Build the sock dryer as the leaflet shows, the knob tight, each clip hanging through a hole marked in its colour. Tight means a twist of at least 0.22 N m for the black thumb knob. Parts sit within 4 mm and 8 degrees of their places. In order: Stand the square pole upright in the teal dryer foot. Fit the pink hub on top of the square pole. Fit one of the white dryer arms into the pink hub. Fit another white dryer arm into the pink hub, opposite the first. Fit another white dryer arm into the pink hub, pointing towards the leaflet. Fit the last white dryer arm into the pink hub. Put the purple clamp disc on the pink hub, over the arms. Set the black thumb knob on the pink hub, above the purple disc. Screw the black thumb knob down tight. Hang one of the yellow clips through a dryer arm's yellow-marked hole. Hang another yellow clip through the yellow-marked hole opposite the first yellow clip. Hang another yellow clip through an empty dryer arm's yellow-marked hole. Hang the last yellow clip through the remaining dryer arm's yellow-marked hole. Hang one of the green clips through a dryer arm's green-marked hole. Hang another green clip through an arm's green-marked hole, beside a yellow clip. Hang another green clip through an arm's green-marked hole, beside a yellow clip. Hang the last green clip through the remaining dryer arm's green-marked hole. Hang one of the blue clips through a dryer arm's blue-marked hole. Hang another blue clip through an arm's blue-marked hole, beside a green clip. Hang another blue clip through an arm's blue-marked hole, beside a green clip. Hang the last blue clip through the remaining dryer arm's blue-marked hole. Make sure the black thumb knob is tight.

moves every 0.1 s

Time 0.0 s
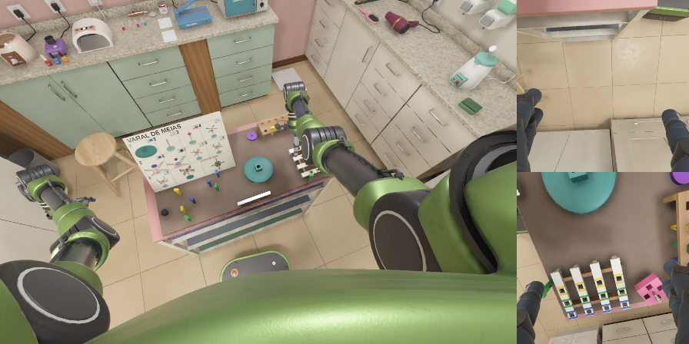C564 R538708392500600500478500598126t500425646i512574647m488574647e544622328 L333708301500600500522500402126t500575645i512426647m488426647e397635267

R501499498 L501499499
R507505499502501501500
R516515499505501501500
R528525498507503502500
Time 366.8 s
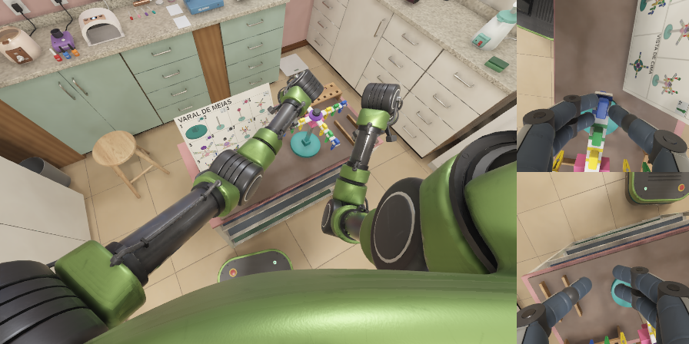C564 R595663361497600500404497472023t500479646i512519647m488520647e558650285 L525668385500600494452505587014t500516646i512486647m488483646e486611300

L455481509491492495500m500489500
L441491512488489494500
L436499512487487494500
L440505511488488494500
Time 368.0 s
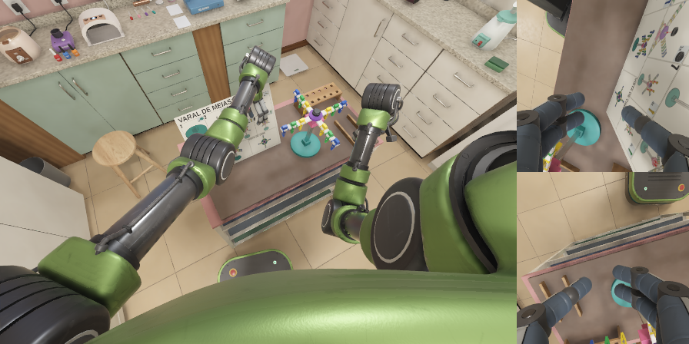C564 R595663361497600500404497472023t500479646i512519647m488520647e559650285 L497666391513596476437527573040t500529646i512472647m488473646e471607310

hold
R486498512500495500500t500492500i500508500m500508500
R473497527500490500500t500489500i500512500m500511500 L499498498
R459497541500485500500
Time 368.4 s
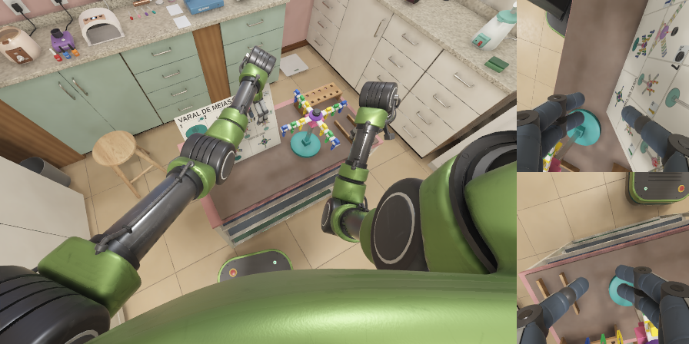C564 R594662363497600499405497470029t500476646i512522647m488523647e558649286 L497666391513596476437527573040t500529646i512472647m488473646e471607310

R451497548500482500500m500506500
R447495550501481499500
R445494551501481499500
R445494551502482499500 L499499498
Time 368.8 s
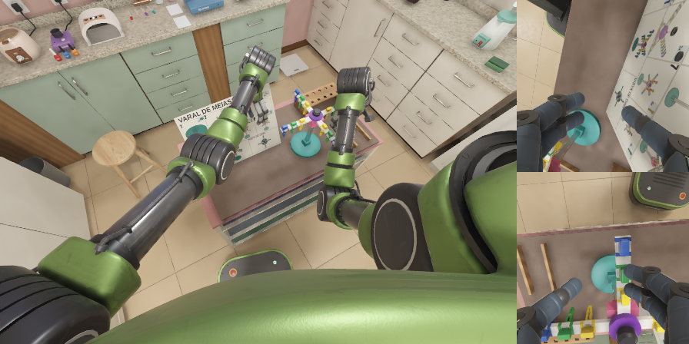C564 R579662378498600498412497452045t500468646i512531647m488530647e555646296 L497666391513596476437527573040t500529646i512472647m488473646e471607309

R447495550502482499500
R453499547502484499500
R462503541501487499500
R475504528501492499500
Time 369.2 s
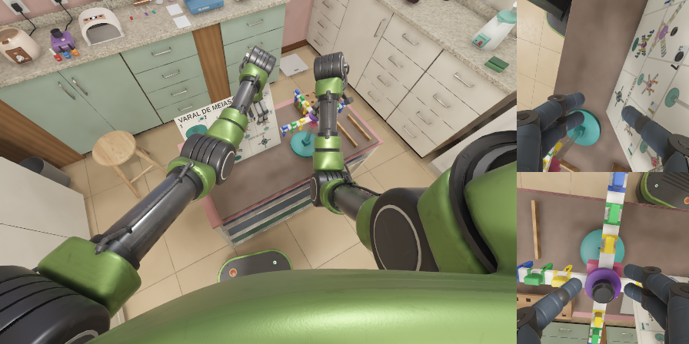C564 R562661396499600499424499435045t500468646i512531647m488531647e550641305 L497666391513596476437527573040t500529646i512472647m488473646e471607309

hold
hold
hold
hold
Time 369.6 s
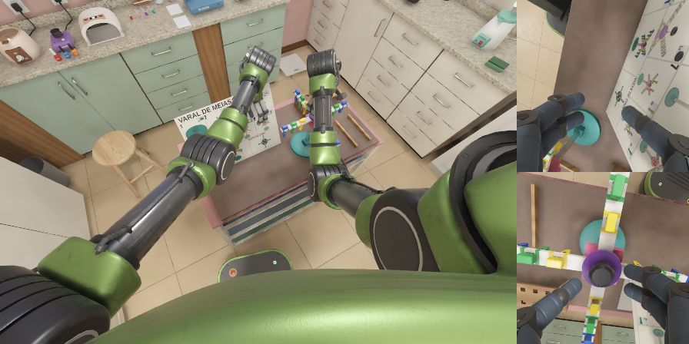C564 R559662399500600500426500433045t500468646i512531647m488531647e549639307 L497666390513596476437527573040t500529646i512472647m488473646e471607309

hold
R500504500
R500509501
R501512502
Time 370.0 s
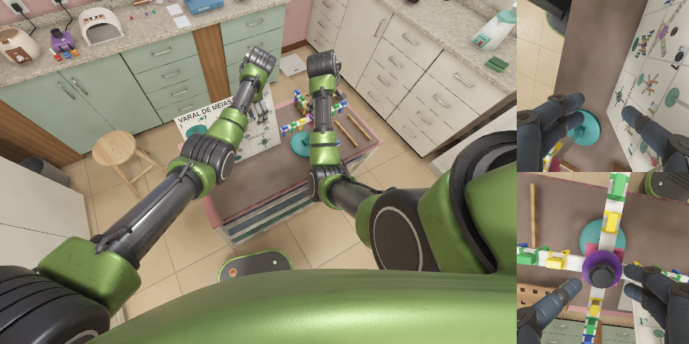C564 R559663400500600500426500433045t500468646i512531647m488531647e549640307 L497666391513596476437527573040t500529646i512472647m488473646e471607309

R501512502501499500500t500505500i500496500m500496500
R500509501i500495500m500495500
R500506499t500506500i500495500m500495500
R499503499t500506500i500495500m500495500
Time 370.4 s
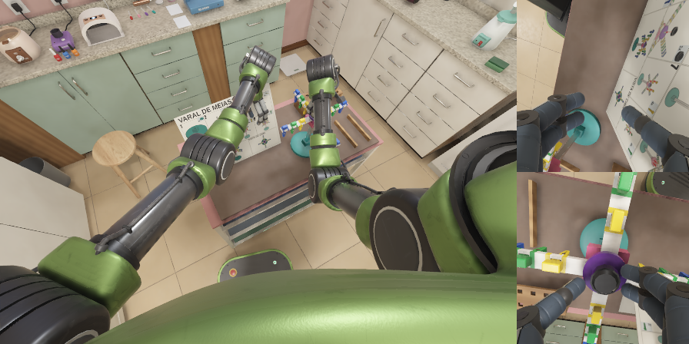C564 R559667401500600500427500432038t500472646i512528647m488527647e549640307 L497666390513596476437527573040t500529646i512472647m488473646e471607309

Rt500506500i500495500m500495500
R499501499t500506500i500495500m500495500
Rt500506500i500495500m500495500
R499501499t500501500i500495500m500499500
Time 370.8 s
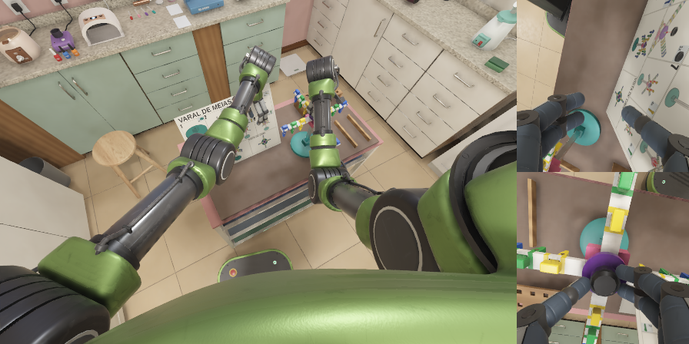C564 R559667401500600501427500432027t500479646i512522647m488522647e549640306 L497666391513596476437527573040t500529646i512472647m488473646e471607309

Rt500506498i500496499m500496499
Rt500516494i500489496m500488496
Rt500525488i500482493m500481493
Ri500482493m500480493
Rt500518493i500486495m500485495
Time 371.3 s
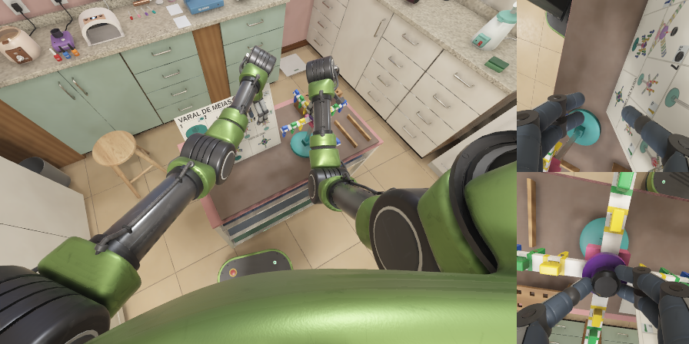C564 R559668401500600501427500432023t500481645i512521646m488522647e549640306 L497666391513596476437527573040t500529646i512472647m488473646e471607309

Rt500516493
Rm500484495
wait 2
R500499498500504500500
R500499498500508500500
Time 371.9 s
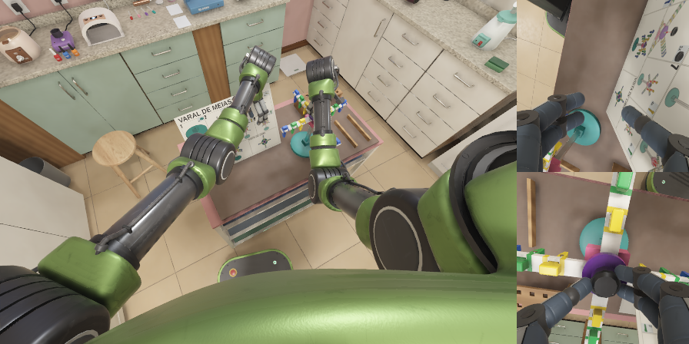C564 R559668401500600500427500432023t500481644i512521646m488522647e549640306 L497666391513596476437527573040t500529646i512472647m488473646e471607309

R500499498500512500500
R499499499500513499500
R499499499500513499500
R499499499500513499500
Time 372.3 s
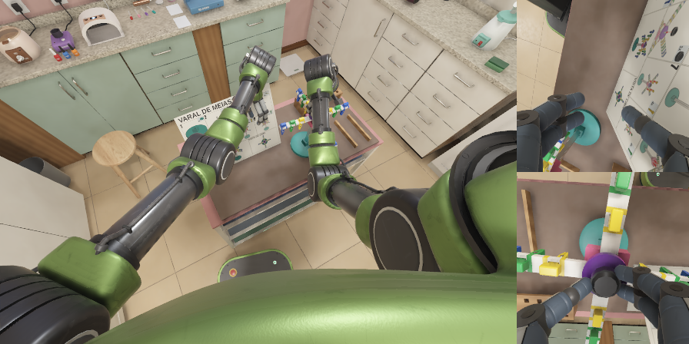C564 R559668401500600500418500443023t500481644i512521646m488522647e548639308 L497666391513596476437527573040t500529646i512472647m488473646e471607309

R500499499500513500500
R500499499500513500500t500518493i500485495m500483494
R500499499501513500500t500520491i500483494m500481493
R500499499501514500500t500523490i500481493m500480492
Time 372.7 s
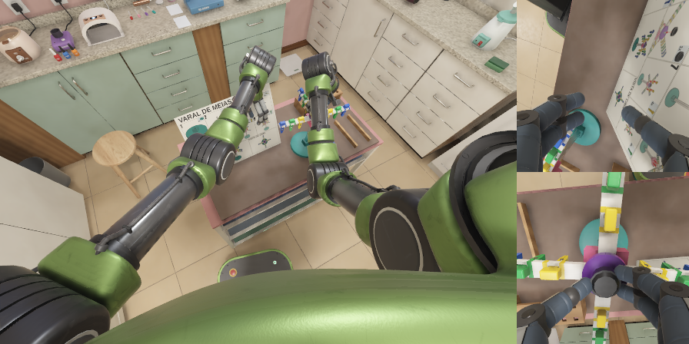C564 R560668401500600500412500453023t500481644i512521646m488521646e548638310 L497666391513596476437527573040t500529646i512472647m488473646e471607309

R499499499500514500500i500480493m500479492
R499499498500513499500t500524490i500481493
R499499499500511499500
R499499499500508499500
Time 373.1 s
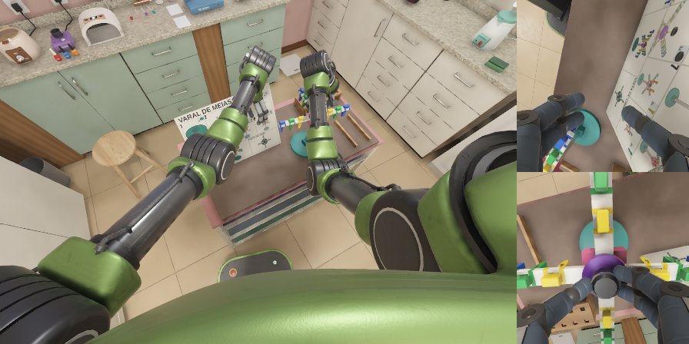C564 R560668401500600500406500467022t500481644i512519646m488521646e547637311 L497666391513596476437527573040t500529646i512472647m488473646e471607309

R500499499500507500500
R500499499500506500500
R500499499500506500500
R499499499500506500500
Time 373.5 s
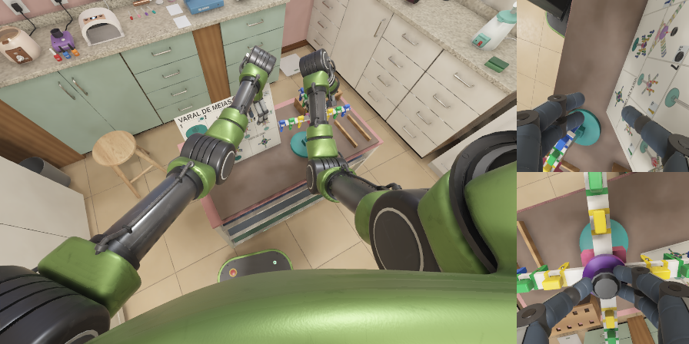C564 R560668401500600500404500472022t500481644i512519646m488522646e547636312 L497666391513596476437527573040t500529646i512472647m488473646e471607310

R499499499500500500500
Rm500477491
hold
hold
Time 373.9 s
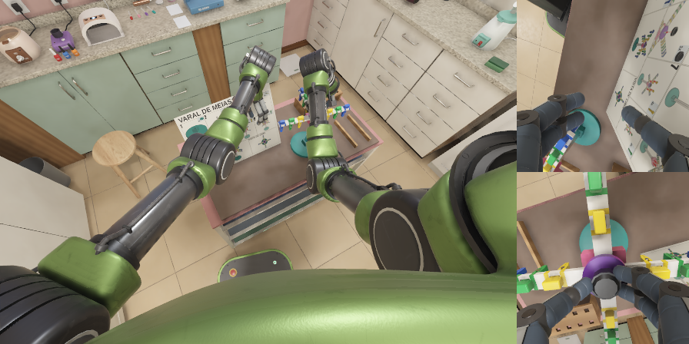C564 R560668401500600500404500472022t500481644i512519646m488522646e547636312 L497666391513596476437527573040t500529646i512472647m488473646e471607309

hold
R499499498500498500500
R499499498500495500500
R499499498500493500500
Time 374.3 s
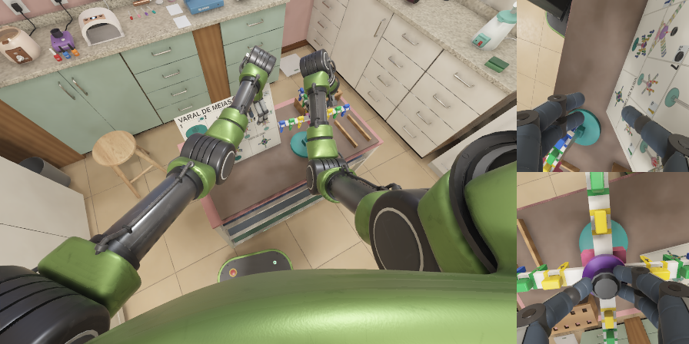C564 R560668400500600500405499468022t500481644i512519646m488522646e548637312 L497666391513596476437527573040t500529646i512472647m488473646e471607309

R500499498501492500500
R500499498501492500500
R499499498500491500500
R499499498500491499500
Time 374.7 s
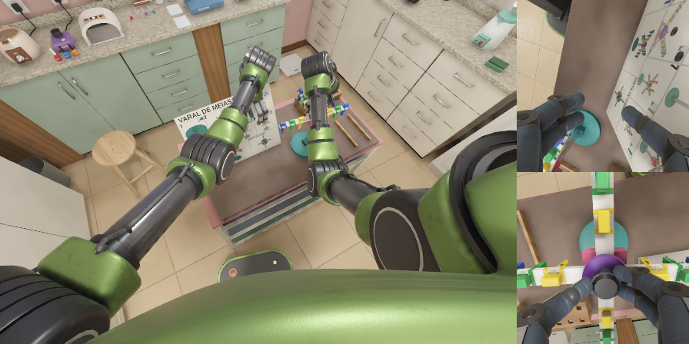C564 R560668400499600500409499459022t500481644i512519646m488522646e548638310 L497666391513596476437527573040t500529646i512472647m488473646e471607309

R499499497500491499500
R499499497500491499500
R499499497500491500500
hold
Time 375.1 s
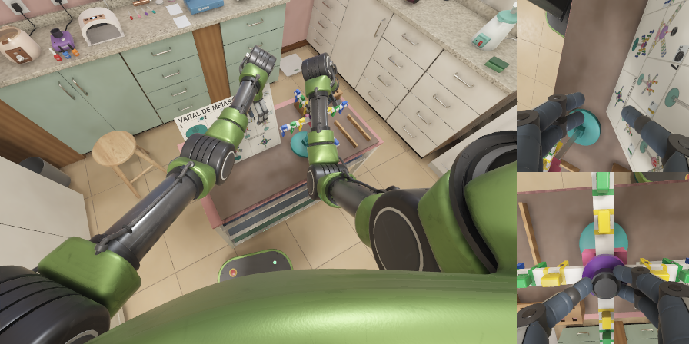C564 R560668400500600500413500450022t500481644i512519646m488522646e548639309 L497666390513596476437527573040t500529646i512472647m488473646e471607309

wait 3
Rt500517493i500486495m500482494
R499498499t500506498i500495498m500494498
R499497499t500499500i500501500m500501500
Rt500498500i500502500m500502500
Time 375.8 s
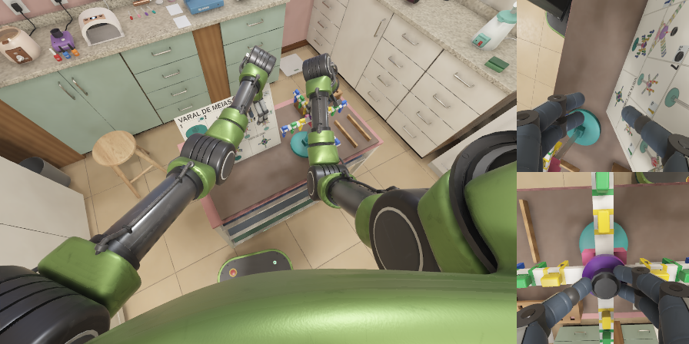C564 R560668400500600500414500449024t500480645i512520646m488522646e548639308 L497666390513596476437527573040t500529646i512472647m488473646e471607309

R499496498t500497500i500503500m500503500
Rt500496500i500504500m500504500
R499496498t500490500i500510500m500509500
R500495498t500494500i500505500m500504500
